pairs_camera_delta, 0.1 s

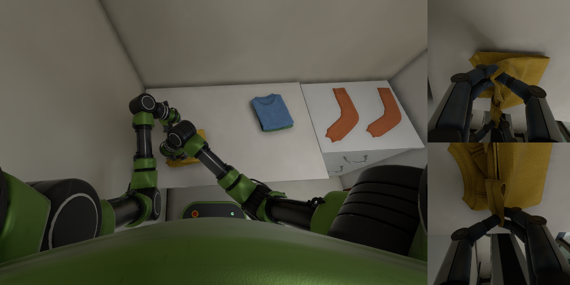R -152 63 818, 10 33 94, 97 -24 -2, 0, tips 0 -5 140, 12 8 144, -12 7 144. L -184 -60 871, 2 40 92, 98 -20 7, 0, tips 0 5 141, 12 -9 145, -12 -8 144. Base. Camera 1657, 0 -40 -91

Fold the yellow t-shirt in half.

R: position x=-24 y=+16 z=+23 rotation rx=+0.5 ry=+0.5 rz=-0.2 thumb thumb_x=+0 thumb_y=+20 thumb_z=-12 index index_x=+0 index_y=-19 index_z=-10 middle middle_x=+0 middle_y=-18 middle_z=-9 | L: position x=-24 y=+16 z=+23 rotation rx=-0.1 ry=+0.5 rz=-0.2 grip=+1 thumb thumb_x=+0 thumb_y=-21 thumb_z=-13 index index_x=+0 index_y=+21 index_z=-11 middle middle_x=+0 middle_y=+20 middle_z=-11
